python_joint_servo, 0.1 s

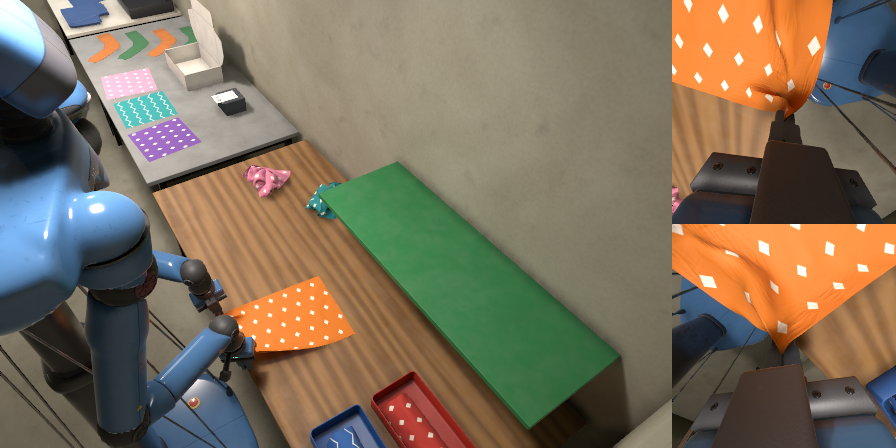R joints -30 -27 108 -5 -72 -30, 267 -126 61, 17 1 -99, 86 -48 14, 6. L joints -41 -24 107 -6 -75 -47, 263 87 64, 16 0 -99, -99 -1 -16, 2. Torso joints 844. Base. Camera 118 -825 1348, 38 59 -72, 85 -52 2
right.servo_j([-0.528, -0.477, 1.886, -0.081, -1.262, -0.520])
right.gripper.move(0.006)
left.servo_j([-0.722, -0.424, 1.865, -0.111, -1.317, -0.822])
left.gripper.move(0.002)
torso.move(0.844)
base.move(0.000, 0.000, 0.000)

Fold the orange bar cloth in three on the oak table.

right.servo_j([-0.550, -0.482, 1.837, -0.059, -1.247, -0.633])
right.gripper.move(0.000)
left.servo_j([-0.746, -0.426, 1.812, -0.085, -1.296, -0.800])
left.gripper.move(0.000)
